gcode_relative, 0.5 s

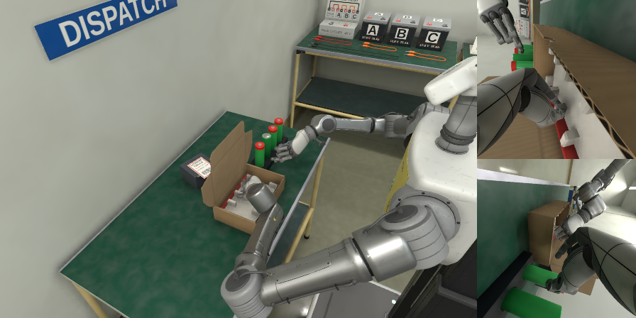R 569 -211 107, 87 13 -48, -15 99 0, 31, tips 13 18 134, 17 84 135, 7 47 80, -11 43 71. L 625 -5 35, 72 -1 -69, 2 100 0, 0, tips 17 -39 134, 18 -61 136, 7 -49 67, -11 -47 60. Base. Camera 208 726 939, 38 -66 -65, -88 -48 -3

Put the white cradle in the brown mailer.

T2 G91 G1 X-0.4 Y0.3 Z-6.3
T2 M100 (thumb) -2.0 16.1 9.1
T2 M100 (index) -3.7 -16.6 11.8
